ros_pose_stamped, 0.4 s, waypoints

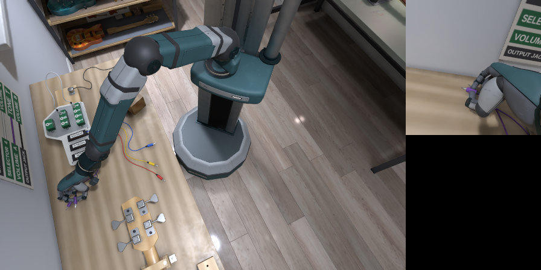R 721 -309 833, 51 19 -84, 49 -87 9, 0, tips 17 35 106, 19 55 108, 6 45 63. Base. Camera 697 146 1712, -41 -13 -90, -36 93 3
pose: {position: {x: 0.7210, y: -0.3087, z: 0.8329}, orientation: {x: -0.924, y: -0.256, z: -0.282, w: 0.027}}
gripper: {position: 0.0000}
thumb: {thumb_x: 0.0173, thumb_y: 0.0349, thumb_z: 0.1059}
index: {index_x: 0.0191, index_y: 0.0551, index_z: 0.1082}
middle: {middle_x: 0.0062, middle_y: 0.0446, middle_z: 0.0630}
base: {forward: 0.0000, left: 0.0000, turn_left: 0.000}

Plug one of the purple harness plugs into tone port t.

pose: {position: {x: 0.6616, y: -0.3848, z: 0.8674}, orientation: {x: -0.899, y: -0.393, z: -0.150, w: -0.119}}
gripper: {position: 0.0007}
thumb: {thumb_x: 0.0189, thumb_y: 0.0423, thumb_z: 0.1020}
index: {index_x: 0.0206, index_y: 0.0472, index_z: 0.1031}
middle: {middle_x: 0.0062, middle_y: 0.0446, middle_z: 0.0628}
